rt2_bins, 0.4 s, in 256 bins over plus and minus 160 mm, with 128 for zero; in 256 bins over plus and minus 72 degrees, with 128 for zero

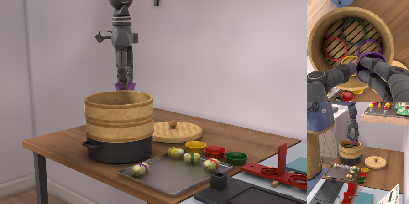R 607 -260 241, 2 -1 -100, 61 79 0, 4, tips 0 -14 176, 15 14 178, -15 12 178. Base. Camera -119 -1376 471, 59 78 -22, 80 -60 -1

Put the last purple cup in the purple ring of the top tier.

0 122 138 121 128 128 128 255 128 126 129 128 130 129 128 129 129 128 128 128
